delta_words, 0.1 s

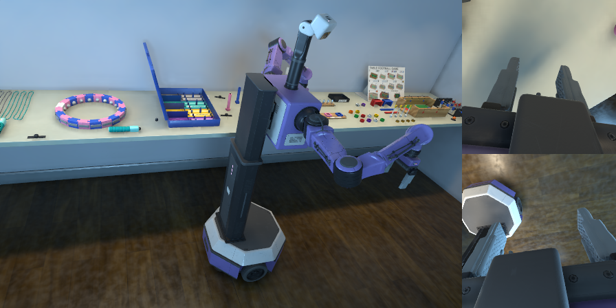R 785 687 984, 0 100 0, 29 0 -96, 94. L 599 844 1986, 0 100 0, 74 0 -67, 49. Base. Camera 937, 8 56 82, 99 -14 0

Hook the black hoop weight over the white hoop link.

R right 0 tipaway 0 L left 38 away 76 cw 18 B500500500
